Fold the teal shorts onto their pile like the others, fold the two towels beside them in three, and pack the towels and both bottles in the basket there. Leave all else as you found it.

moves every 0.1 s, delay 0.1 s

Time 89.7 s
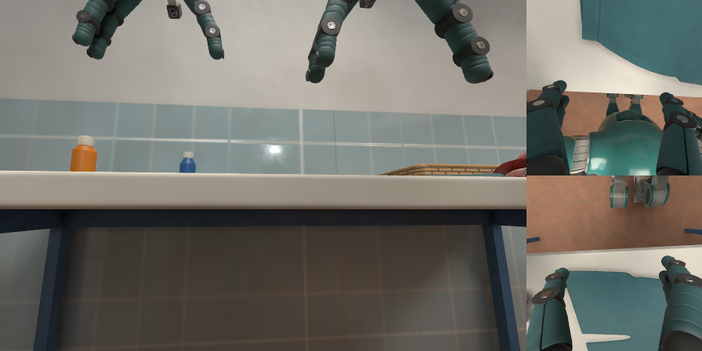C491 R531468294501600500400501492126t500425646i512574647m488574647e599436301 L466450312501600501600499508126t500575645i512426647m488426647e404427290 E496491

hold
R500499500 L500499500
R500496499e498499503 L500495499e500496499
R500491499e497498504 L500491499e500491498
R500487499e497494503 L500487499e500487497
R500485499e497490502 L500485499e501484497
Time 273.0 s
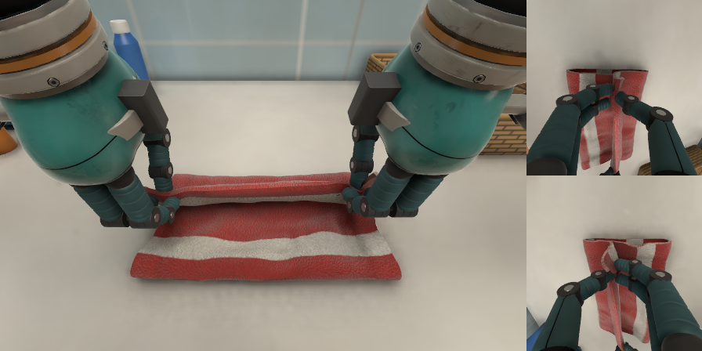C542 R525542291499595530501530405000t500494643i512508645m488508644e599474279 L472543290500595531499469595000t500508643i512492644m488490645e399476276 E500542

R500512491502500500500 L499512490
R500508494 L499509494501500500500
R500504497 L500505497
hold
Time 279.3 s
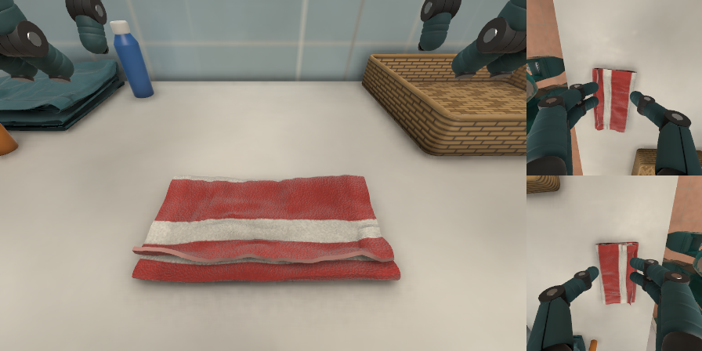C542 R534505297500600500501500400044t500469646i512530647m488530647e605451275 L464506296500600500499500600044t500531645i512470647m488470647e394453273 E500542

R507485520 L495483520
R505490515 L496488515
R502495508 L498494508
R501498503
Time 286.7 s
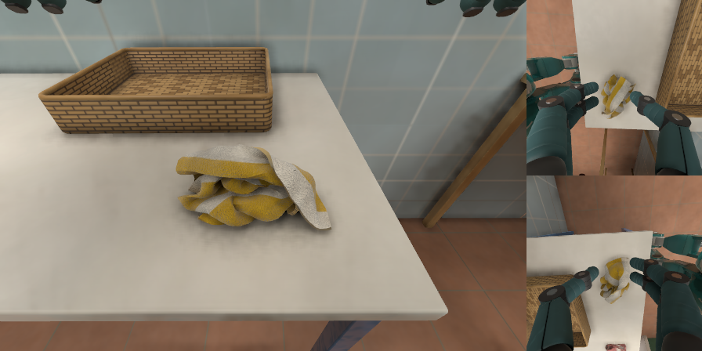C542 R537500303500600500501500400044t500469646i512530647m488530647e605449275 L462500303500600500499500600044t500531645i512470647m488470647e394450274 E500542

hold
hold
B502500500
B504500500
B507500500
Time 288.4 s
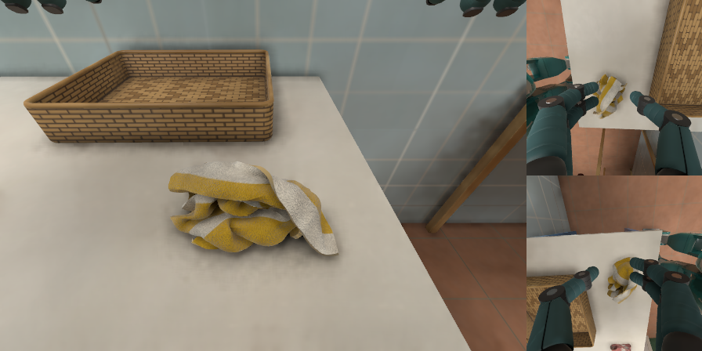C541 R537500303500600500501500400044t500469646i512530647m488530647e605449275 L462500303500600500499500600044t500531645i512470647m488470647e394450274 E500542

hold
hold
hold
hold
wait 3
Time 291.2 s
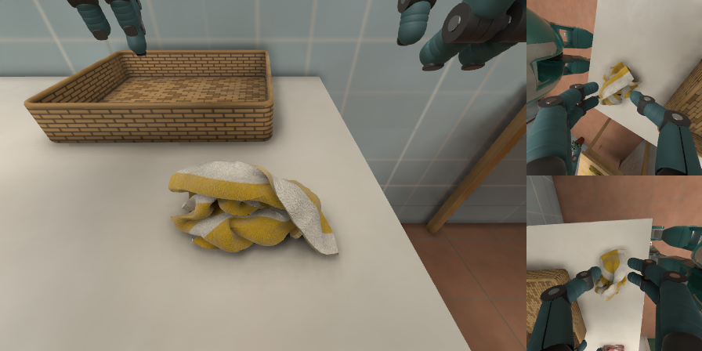C542 R526507290500600500501500400036t500473645i512526646m488527647e598452279 L466511311521588457475547585044t500531645i512470647m488470647e406464281 E500542

R491513492t500501500i500499500m500499500 L502519506487491496500
R491513492 L502520505487491496500
R492514493m500499500 L502521504487492496500
R492515495 L501521504487492495500
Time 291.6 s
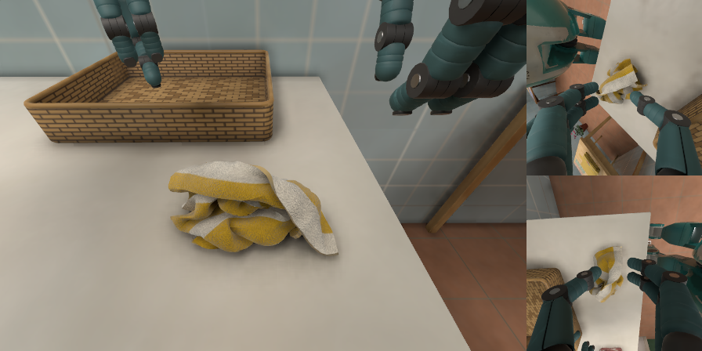C542 R522512287500600500501500400036t500473646i512526647m488526647e596455281 L467518313531578445470563572044t500531645i512470647m488470647e410470282 E500542

R492515496t500504499i500497499m500497499 L501521504487492495500
R493515496t500501500i500499500m500499500 L500522503487492496500
R494517497t500503499i500498499m500497499 L500523502490494497500
R494519498t500499500i500500501m500500501e494508503 L500525501493495498500
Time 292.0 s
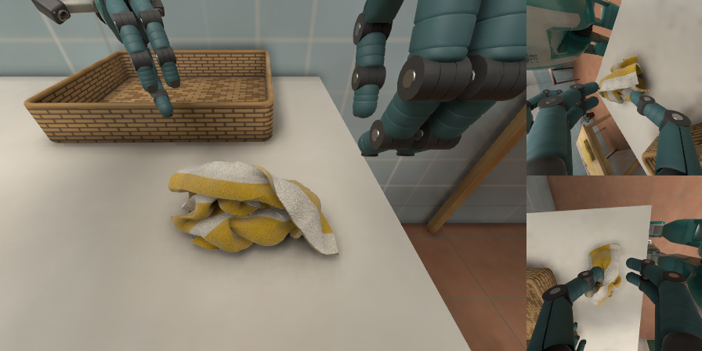C542 R519518284500600500501500400032t500475645i512524646m488524646e593459283 L468527314544562435467578553044t500531645i512470647m488470647e416479283 E500542

R494521499 L500527500
R494523499t500499501 L500529500
R496521499500499500500 L500525501
R498516499 L500519501
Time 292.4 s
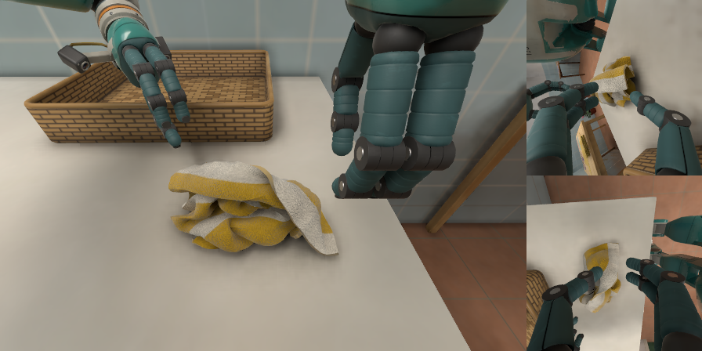C542 R516529284500600500501500400033t500475645i512525647m488524647e590465284 L468540314548557433467582546044t500531645i512470647m488470647e424487283 E500542

R499508500 L500510500
hold
R500500500 L500500500
hold
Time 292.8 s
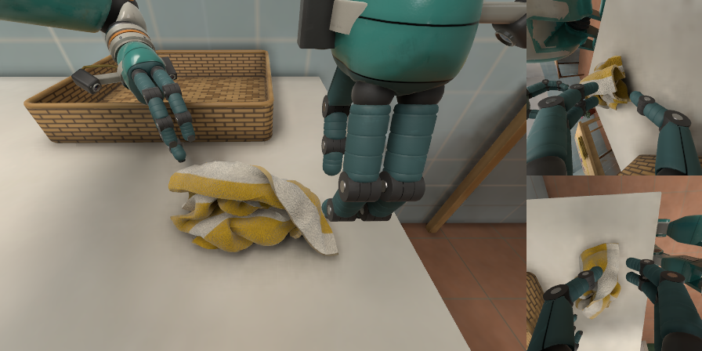C542 R515532284500600500501500400033t500475646i512524647m488524647e589466284 L468544314548557433467582547044t500531645i512470647m488470647e426488283 E500542

hold
R500501500 L501501499
R499502500 L502503497
R498505500 L504504494
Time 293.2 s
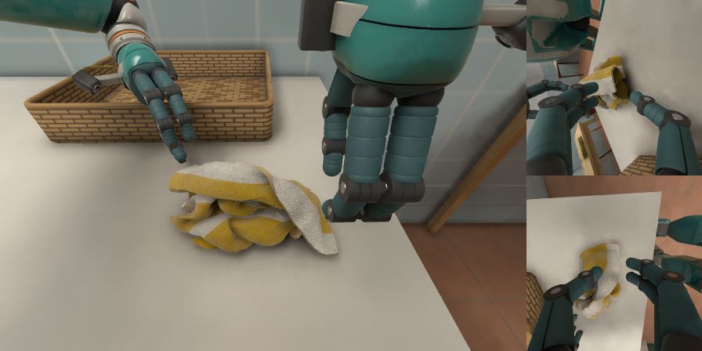C542 R516532284500600500501500400033t500475646i512524647m488524647e589466284 L468544314548557433467582547044t500531645i512470647m488470647e426488283 E500542

R498506501 L505505492
R499507501 L506504492
R499507500 L506503492
R499507500 L506501491
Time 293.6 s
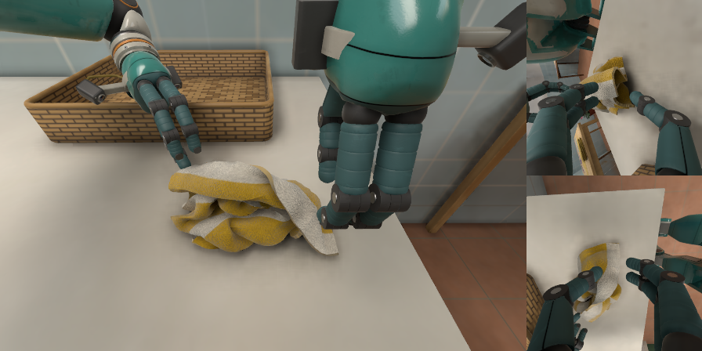C542 R515535284500600500501500400033t500475646i512524647m488524647e589468284 L471546310548558434466582547044t500531645i512470647m488470647e421490282 E500542

R500507500 L506501491
R500507500 L506500491
R500507500 L506499491
R500506500 L505499493
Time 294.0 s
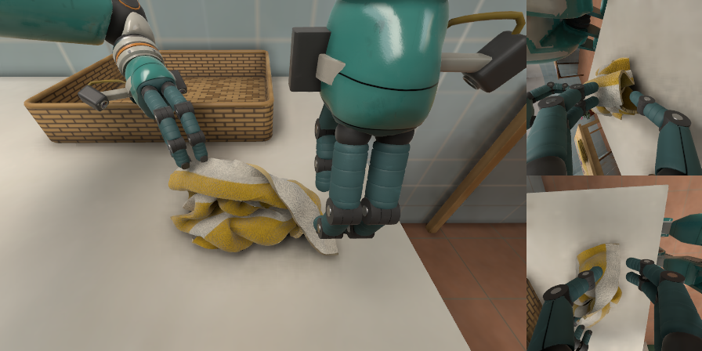C542 R515538284500600500501500400033t500475646i512524647m488524647e588470284 L474546307548558434466582547044t500531645i512470647m488470647e418491281 E500542

R500504500 L503499495
R500502500
hold
hold
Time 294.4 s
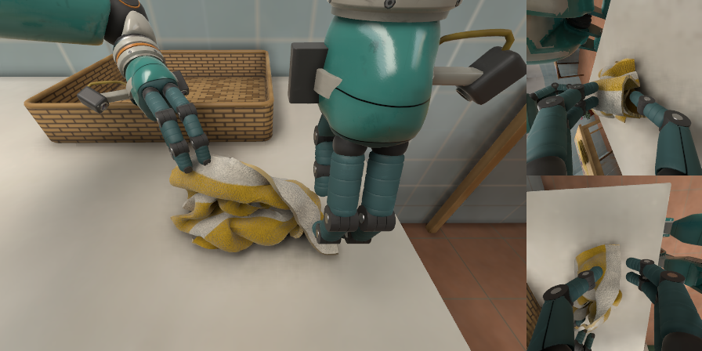C542 R515539284500600500501500400033t500475646i512524647m488524647e588471284 L475546305548558434466582547044t500531645i512470647m488470647e416491280 E500542

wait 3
Lt500498500i500502500m500502500
Lt500493499i500506499m500506499
Lt500498500i500502500m500502500
Lt500492498i500507499m500507499
Lt500499500i500500501m500501500
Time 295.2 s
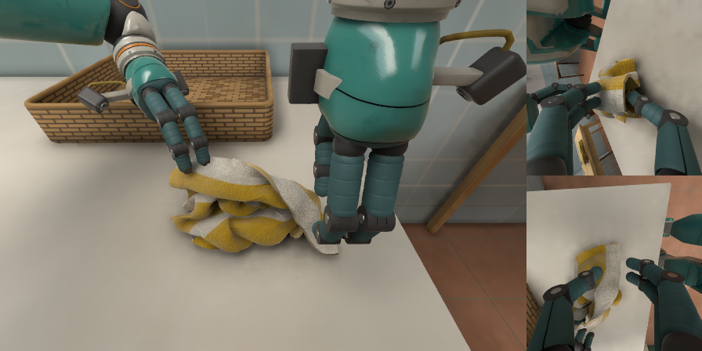C542 R515539284500600500501500400033t500475646i512524647m488524647e588471284 L475546305548558434467582547036t500527645i512474646m488474646e416491280 E500542

Lt500495499i500504499m500504499
Lt500502501i500499500m500499500
Lt500499500i500502499m500502500
Lt500496499i500504499m500504499
Lt500496499
Lt500492498i500507499m500507499
Lt500487496i500510498m500510498
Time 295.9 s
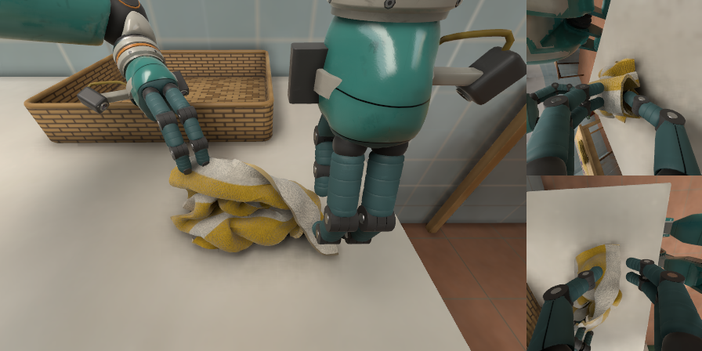C542 R515539284500600500501500400033t500475646i512524647m488524647e588471284 L475546305548558434467582547026t500521644i512479645m488479645e416491280 E500542

Lt500481493i500515496m500514496
Li500513496m500513496
Lt500489496i500511497m500511497
Lt500494499i500507499m500507499
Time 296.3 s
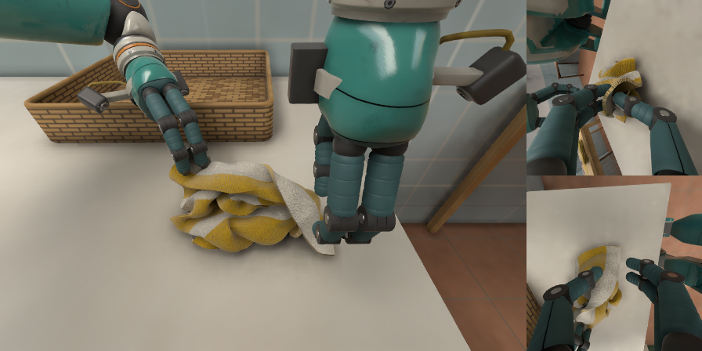C542 R515539284500600500501500400033t500475646i512524647m488524647e588471284 L475546305548558434467582547000t500507640i512490643m488490643e416491280 E500542

Lt500490496i500509497m500510497
Lt500490496i500510497
Lt500486494i500513495m500514495
hold
Lt500484492i500514494m500515494
Lt500483491i500515493m500517492
hold
Li500515493
hold
hold
Lt500483491
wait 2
R501503500501501500500
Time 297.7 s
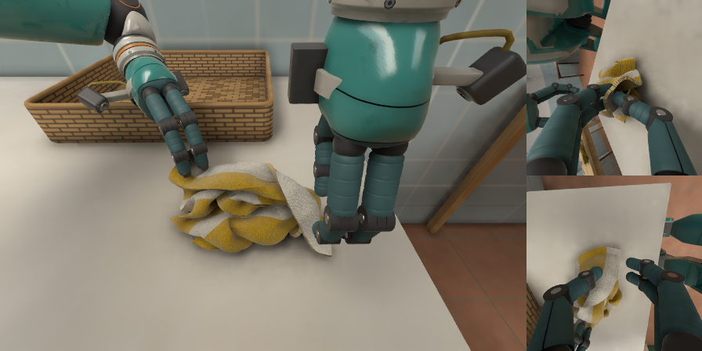C542 R515539284500600500501500400033t500475646i512524647m488524647e588471284 L475546305548558434467582547000t500506642i512492645m488490645e416491280 E500542

R502506500
R503510500500501500500
R503512500500501500500
R503513500500502500500
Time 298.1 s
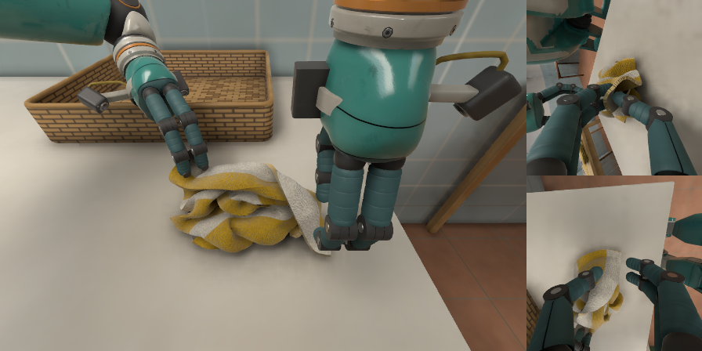C542 R516542284500600500500500400032t500475646i512524647m488524647e589472284 L475546305548558434467582547000t500506642i512492645m488490645e416491280 E500542

R501513500
R500513500500502500500
R499512499
R497512500500502500500
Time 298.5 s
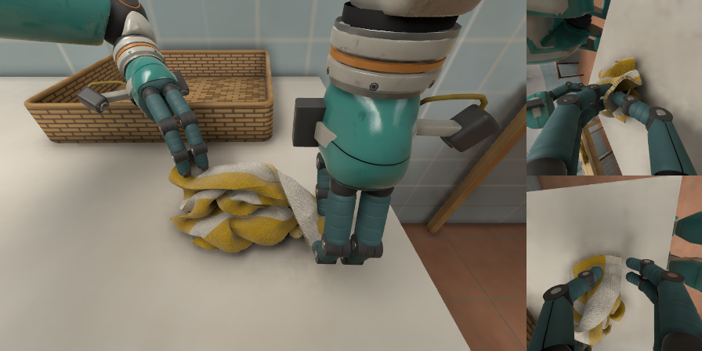C542 R516549284500600500497500400032t500475646i512524647m488524647e589477283 L475546305548558434467582547000t500506642i512492645m488490645e416491280 E500542

R495512500500502500500
R495509500500502500500
R496506500
R497503500
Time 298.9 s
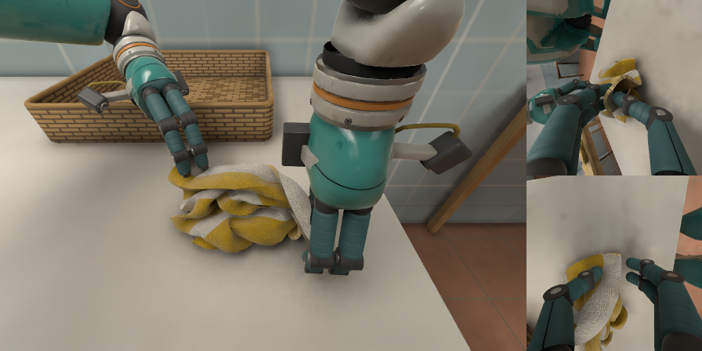C542 R514552284500600500494500400032t500475646i512524647m488524647e587479283 L475546305548558434467582547000t500506642i512492645m488490645e416491280 E500542

R499501500
hold
Rt500499500
hold
R500501500
R500502500
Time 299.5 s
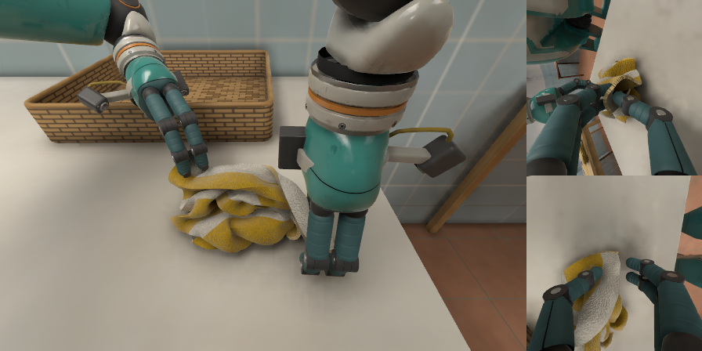C542 R514553284500600500494500400033t500475646i512524647m488524647e586480283 L475546305548558434467582547000t500506642i512492645m488490645e416491280 E500542

R500503500
R500503500
hold
R500502500
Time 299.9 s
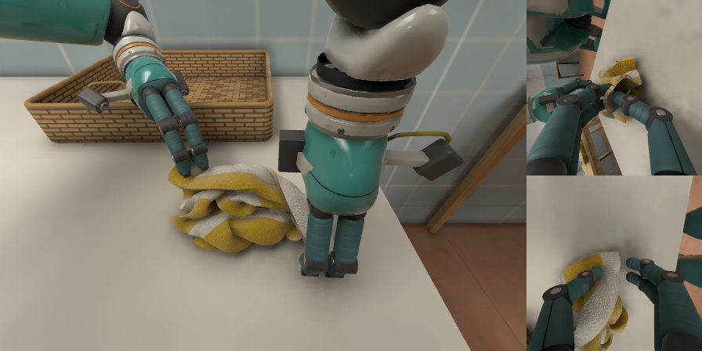C542 R513554284500600500494500400032t500475645i512524647m488524647e586480283 L475546305548558434467582547000t500506642i512492645m488490645e416491280 E500542

Rt500499500
R500502500
hold
R500502500m500500499
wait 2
R500502500 L500500500
hold
Rt500498501
hold
Rt500501501i500497500m500497501
Rt500503500i500496499m500497500
Rt500501500i500498499
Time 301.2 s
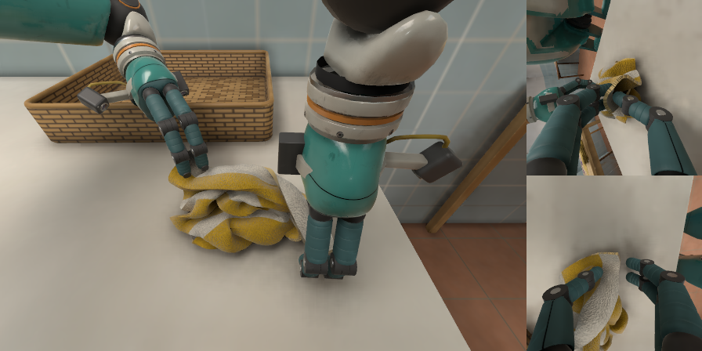C542 R513554284500600501494501400030t500476645i512523647m488523647e586481283 L475546305548558434467582547000t500506642i512492645m488490645e416491280 E500542

R500501501t500501500i500499500m500499500
R500502500t500502500i500498500m500497500
Rt500504499i500497499m500497499
Rt500502500i500498500m500498500
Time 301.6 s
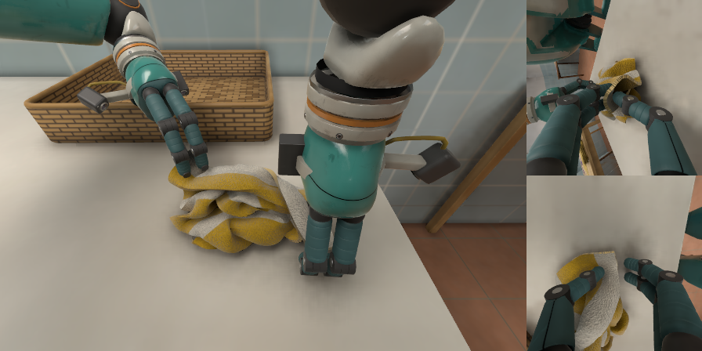C542 R514555284500600500494500400027t500478645i512521647m488521647e586481283 L475546305548558434467582547000t500506642i512492645m488490645e416491280 E500542

R500501500t500504499i500497499m500497499
R500502500t500501501i500498501m500498501
Rt500503500i500498500m500498500
Rt500509497i500493498m500493498
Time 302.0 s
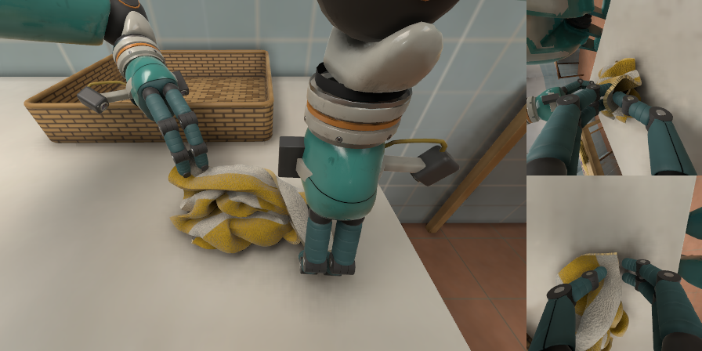C542 R514555284500600500494500400020t500481645i512518646m488518646e586481283 L475546305548558434467582547000t500506642i512492645m488490645e416491280 E500542

R500501500t500514494i500489496m500488496
Rt500510496i500492497m500491497
R500502500t500504499i500497500m500495499
R500502500t500499502i500501502m500500501
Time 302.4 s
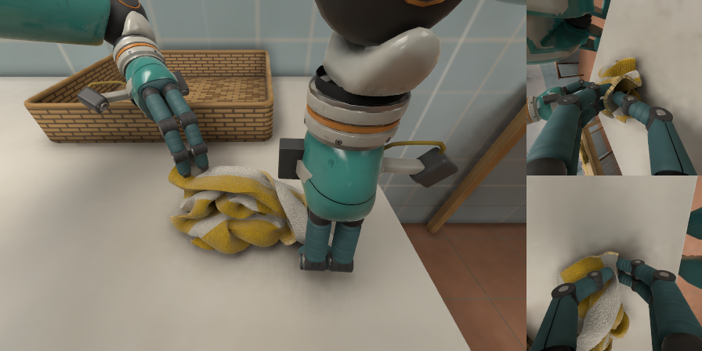C542 R514555284500600500494500400001t500491641i512509643m488510644e586481283 L475546305548558434467582547000t500506642i512492645m488490645e416491280 E500542

R500502500t500497502i500502502m500501501
R500503500t500497502i500502501m500501501
R500503500
Rt500497502i500502501m500501501
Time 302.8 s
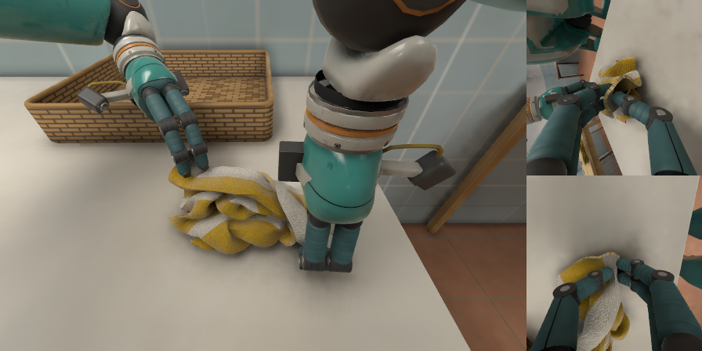C541 R514556284500600500494500400005t500490643i512511645m488512645e586482283 L475546305548558434467582547000t500506642i512492645m488490645e416491280 E500542

R500502500
R500503500t500496502
Ri500501500m500501500
R500502500
Rt500499501i500498500m500498500
Rt500502500i500496499m500495499
Rt500504499i500494498m500493498
Rt500506498i500494497m500493497
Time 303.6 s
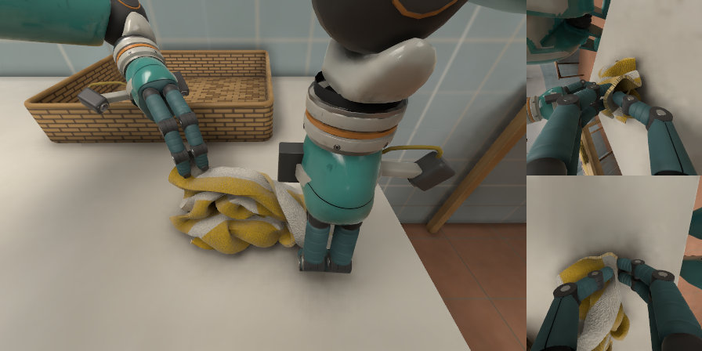C542 R514556284500600500494500400003t500491643i512511646m488511646e586482283 L475546305548558434467582547000t500506642i512492645m488490645e416491280 E500542

R500502499500500500500t500510496i500491497m500490496
Rt500512494i500490496m500489495
Rt500518490i500487494m500484492
Rt500519490i500487494m500483492
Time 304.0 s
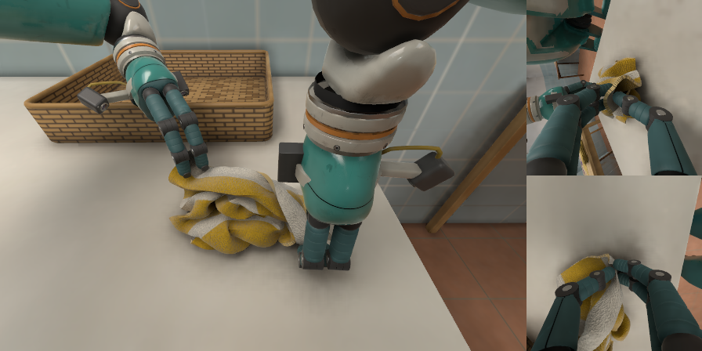C542 R513556284500600501494501400000t500493642i512505644m488509645e586482283 L475546305548558434467582547000t500506642i512492645m488490645e416491280 E500542

R500502500
Rm500482492
R500502499t500517490
hold
hold
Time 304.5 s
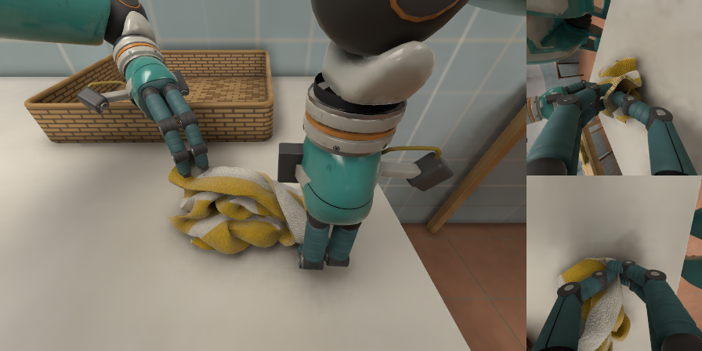C542 R513557284500600501494501400000t500495642i512499641m488510645e586482283 L475546305548558434467582547000t500506642i512492645m488490645e416491280 E500542

R500496499 L500497500
R500490500 L500493499501500500500
R500481501 L500488499503500499500t500483490
R500475501 L499485499504500499500
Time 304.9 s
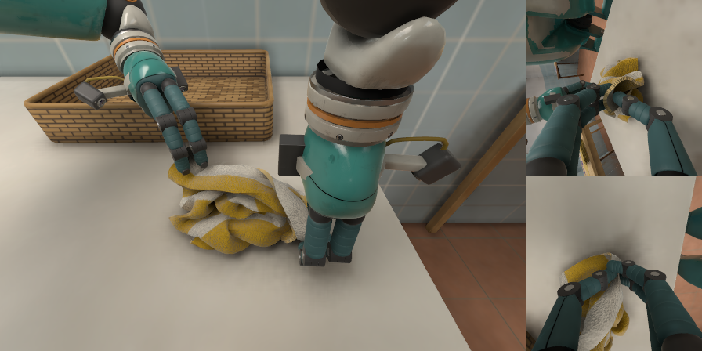C542 R513552284500600501494501400000t500495642i512498641m488510645e586480283 L475543305548559435467581549000t500506642i512492645m488490645e413490279 E500542

R500473501499500500500 L499484499505500499500
R500473502 L499483499505500499500
R500473502 L499482499505500499500
R500473502 L499482499506500499500
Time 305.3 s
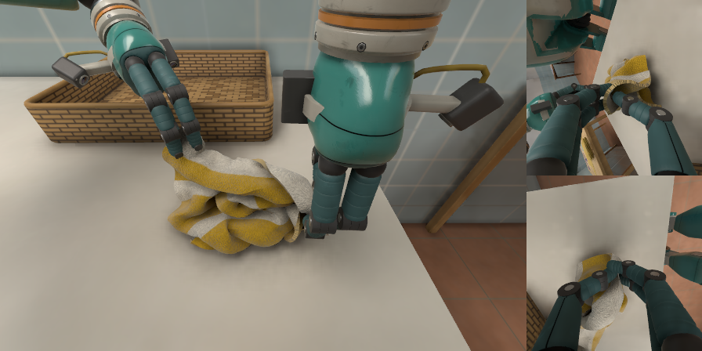C542 R514540284500600500494500400000t500495642i512498641m488510645e587473284 L474536304549563440468577555000t500506642i512492645m488490645e407485278 E500542

R501474503501501500500 L498481499508499498500
R501475504502501500500 L498480499509499498500
R502474505502500500500 L498480499510500498500i500516493
R503474507502500500500 L499479500511500498500m500517492
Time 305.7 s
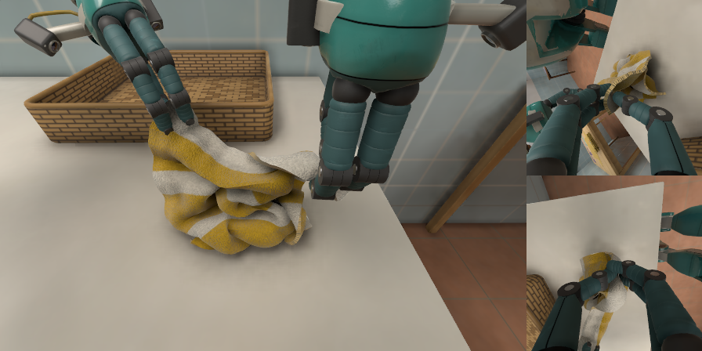C542 R514529286500600502494502400000t500495642i512498641m488510645e589466284 L474527304551570450469569565000t500506642i512493645m488491645e399480276 E500542

R503475508 L499479500511499498500
R503475508502500500500 L498478500510499498500t500482490m500517492
R503475509 L498477500510500498500
R504475511502500500500 L499476500511500498500
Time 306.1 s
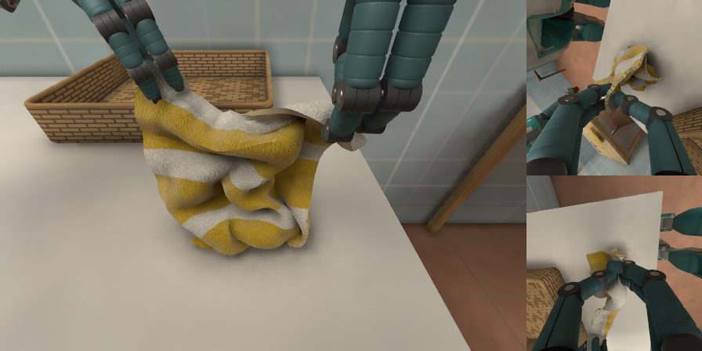C542 R515519289500600505494505400000t500495642i512498641m488510645e590461284 L473519305553575461470560574000t500507642i512493645m488491645e394475273 E500542

R505475512502500500500 L499476500511500498500
R504476511502500500500 L498477501510500498500
R503480510 L498481501508500499500
R503486507501500500500 L499486501506500499500
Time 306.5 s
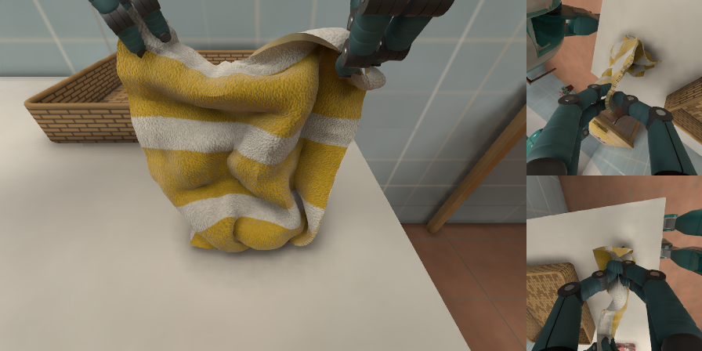C542 R517508295500600508494508400000t500495642i512498641m488510645e591453283 L472507306554580474471547584000t500507642i512493645m488491645e388468269 E500542

R502493504 L500492500
hold
hold
hold
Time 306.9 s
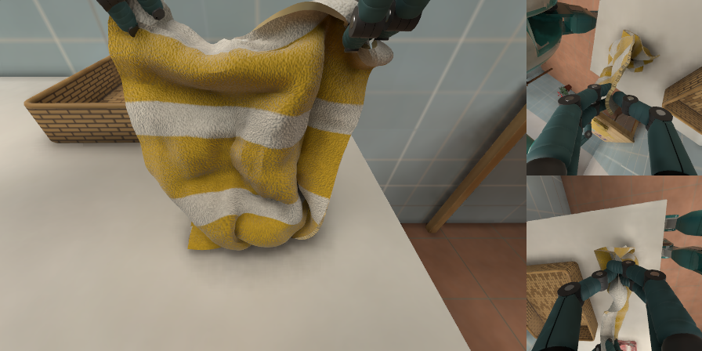C542 R518506296499600508494508401000t500495642i512498641m488510645e592452283 L472505306555580476471545585000t500507642i512493645m488491645e387467269 E500542

hold
hold
R499501500
hold
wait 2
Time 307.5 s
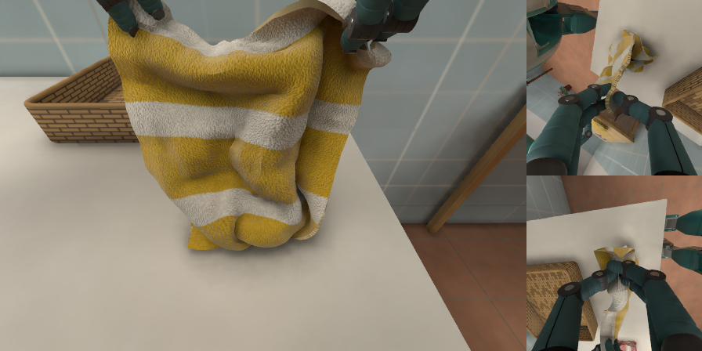C542 R518506296499600508494508401000t500495642i512498641m488510645e592453283 L472505306555580476471545585000t500507642i512493645m488491645e387467269 E500542

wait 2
R501494503502500500500 L499494501503500500500
R502486507505500500500 L499487502506499499500
R503478510508499499500 L498479503509499499500
R504474511509499499500e502481495 L498475504510500499500i500515492
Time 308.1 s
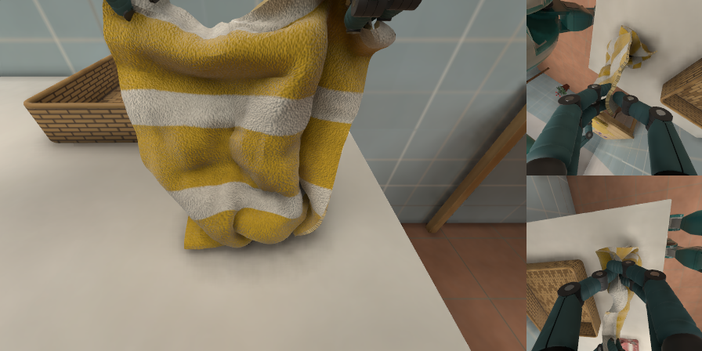C542 R518501299500599515495515401000t500495642i512498641m488509645e592449282 L472500307556581483471538588000t500507642i512493645m488491645e385464267 E500542

R504471512510499499500e503480494 L498472505511500498500
R504470513510498500500e503482495 L498471505512499498500
R503471512510498500500e503484495 L498472504512499498500
R503470511510499499500 L498471504511500498500
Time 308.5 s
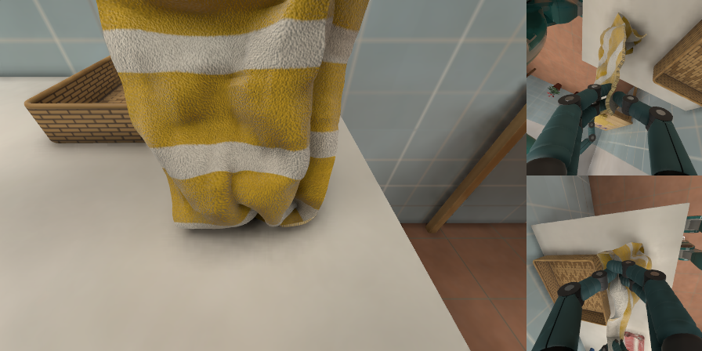C542 R520488304500596529497529404000t500495642i512498641m488509645e594441280 L471488309558582498471523593000t500507642i512493645m488491645e382458265 E500542

R503468511510499499500 L498469504512500498500
R503471510510499499500 L498471505512500498500
R503471510510499499500 L498471505511499498500
R502470510510499499500 L498471505511499498500
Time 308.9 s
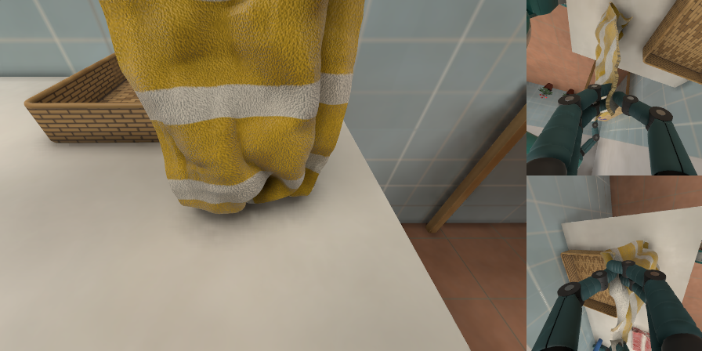C542 R521475309500590544499544410000t500495642i512498641m488509645e594435277 L470475311560579513471507595000t500507642i512493645m488492645e380453261 E500542

R501470509510499500500 L499471505511500498500
R501469508510499500500 L498470505510500498500
R501469508510499500500 L499469505509500499500
R501470507510500500500 L499470505508500499500
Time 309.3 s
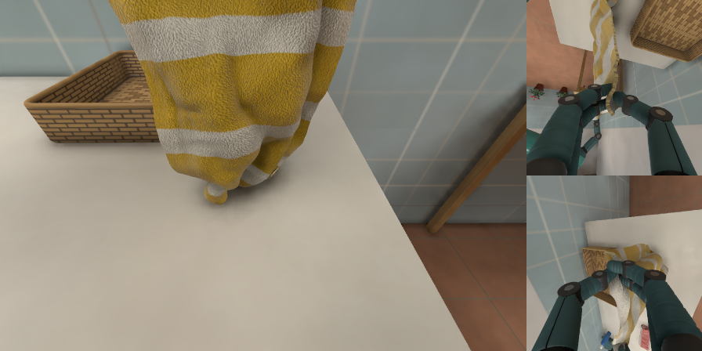C542 R522463313500583555500555417000t500495642i512498641m488509645e594431275 L470463314561575524470494595000t500507642i512493645m488492645e380450260 E500542

R501470507509500500500 L499470505507500499500
R501469507509500500500 L499469505506499499500
R500469507509500500500 L499469505506499499500
R500469506509500500500 L499469505507500499500
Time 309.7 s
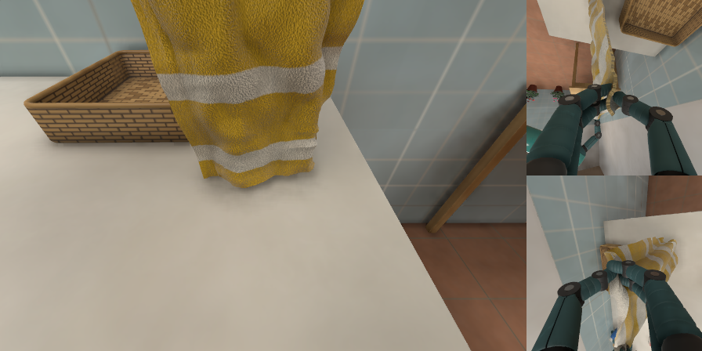C542 R522449316499575566500566425000t500495642i512498641m488509645e594426273 L469449316562572532470485594000t500507642i512493645m488492645e381445260 E500542

R500469506510500500500 L499469506507500499500
R501469506510500500500m500482492 L499469506507500499500
R501469505509500500500e499488493 L500468505506500499500
R500469504509500500500e497487493 L500469505506500499500
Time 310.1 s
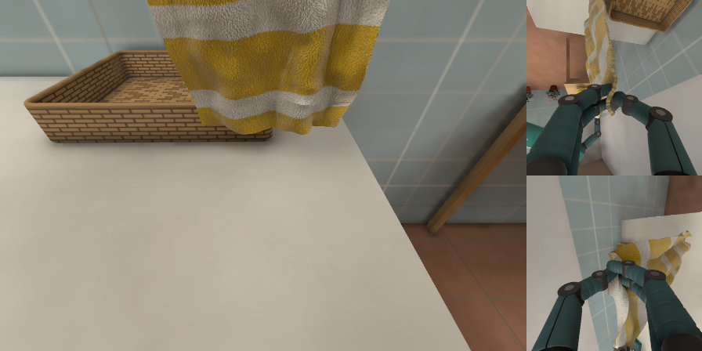C542 R522434320499564577500577436000t500495642i512498641m488509645e593420270 L469434319563567539469475592000t500507642i512494645m488492645e384439261 E500542

R500475503508500500500e498491495 L499475504506499499500
R500483502505500500500e500494496 L499483503504499499500
R500490502503500500500e499497498 L500490502
Ri500494497
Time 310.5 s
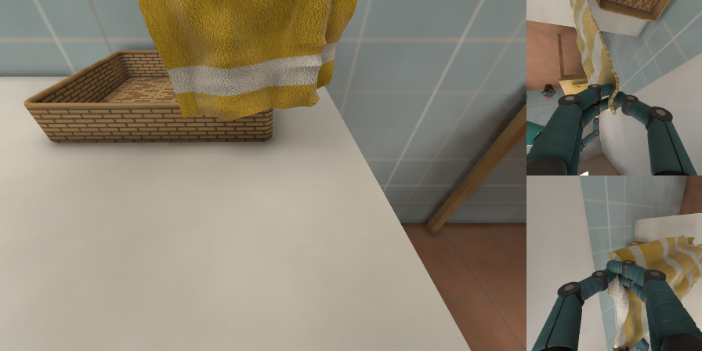C542 R522426321499557582500582443000t500495642i512498641m488509645e592417269 L468426320563564544468470590000t500507642i512494645m488492645e386436262 E500542

hold
Rt500517490
hold
hold
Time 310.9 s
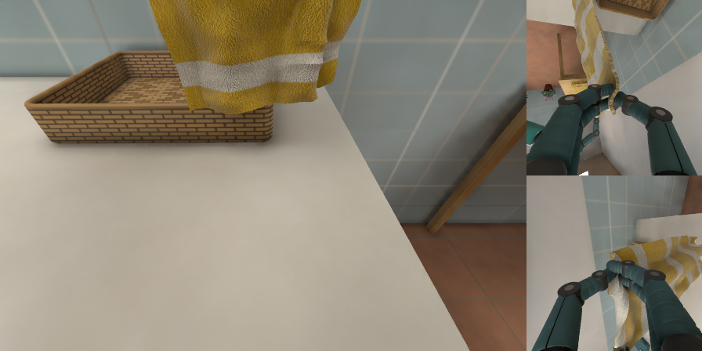C542 R522426321499557582500582443000t500496642i512498641m488509645e592417269 L468426321563564544468470590000t500507642i512494645m488492645e386436262 E500542

hold
hold
hold
E500486
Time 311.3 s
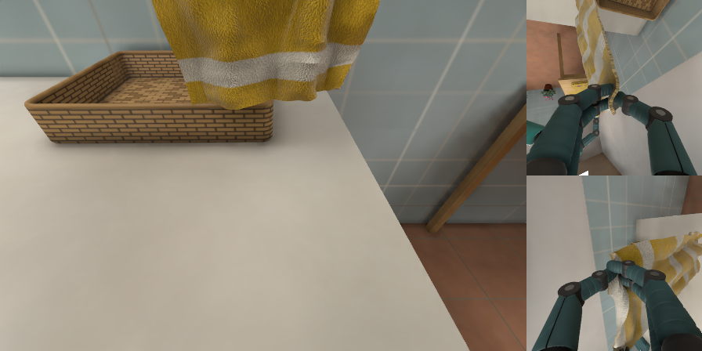C542 R522426321499557582500582443000t500496642i512498641m488509645e592417269 L468426321563564544468470590000t500507642i512494645m488492645e386436262 E500542

E500459
E500427
E500405
E500403
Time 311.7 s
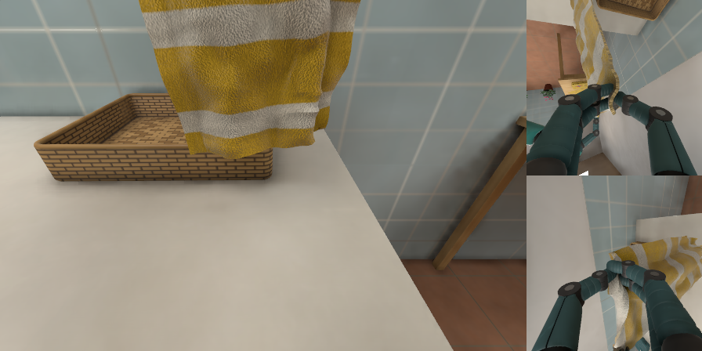C530 R522430319499557582500582443000t500496642i512498641m488509645e592421267 L469430319563564544468470590000t500507642i512494645m488492645e386440260 E500531

E500422
hold
hold
hold
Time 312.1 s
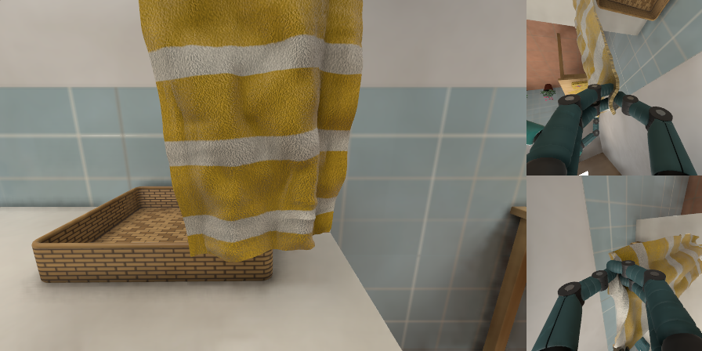C512 R522438318500557582500582443000t500496642i512498641m488509645e592429265 L469438318564564543469470590000t500507642i512494645m488492645e386448260 E500513

hold
hold
hold
hold
